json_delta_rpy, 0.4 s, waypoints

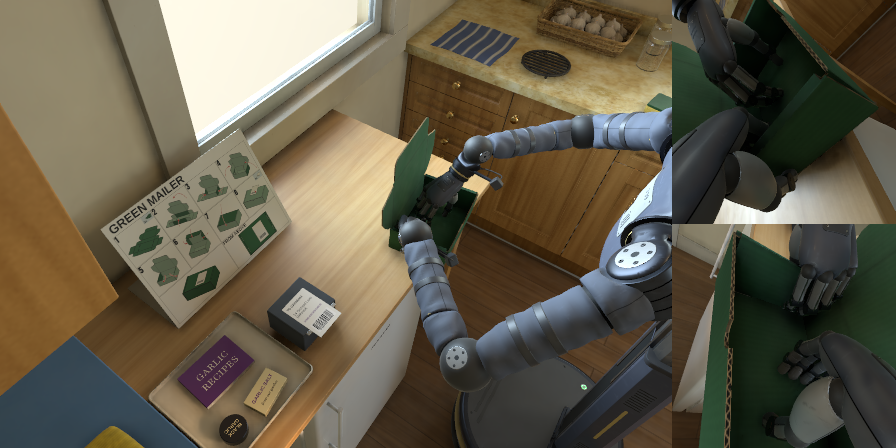R 523 -35 908, 4 -1 -100, 39 92 0, 47, tips 15 18 124, 21 78 125, 4 80 125, -12 82 122, -27 83 109. L 539 115 913, 32 4 -95, -14 99 -1, 7, tips 16 -39 121, 20 -61 124, 4 -62 124, -12 -63 121, -28 -64 110. Base. Camera 211 882 1957, 38 -53 -76, -81 -58 0

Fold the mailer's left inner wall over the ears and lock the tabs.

{"right": {"position": {"x": 1.9, "y": 0.3, "z": -1.3}, "rotation": {"roll": 0.4, "pitch": 0.0, "yaw": 0.0}, "grip": 0.54, "thumb": {"thumb_x": -0.4, "thumb_y": -5.1, "thumb_z": 0.5}, "index": {"index_x": 0.6, "index_y": 1.5, "index_z": 0.0}, "middle": {"middle_x": 0.0, "middle_y": 0.2, "middle_z": 0.0}, "ring": {"ring_x": 0.0, "ring_y": 0.2, "ring_z": 0.0}, "little": {"little_x": -0.8, "little_y": 0.2, "little_z": 0.0}}, "left": {"position": {"x": 2.0, "y": -1.9, "z": -0.2}, "rotation": {"roll": -0.2, "pitch": 0.1, "yaw": 0.0}, "grip": 0.00, "thumb": {"thumb_x": 4.1, "thumb_y": -30.8, "thumb_z": -15.5}, "index": {"index_x": 0.1, "index_y": 19.0, "index_z": -6.9}, "middle": {"middle_x": 0.7, "middle_y": 11.8, "middle_z": -3.8}, "ring": {"ring_x": 0.2, "ring_y": 5.2, "ring_z": -1.0}, "little": {"little_x": 0.4, "little_y": 5.1, "little_z": -0.9}}}
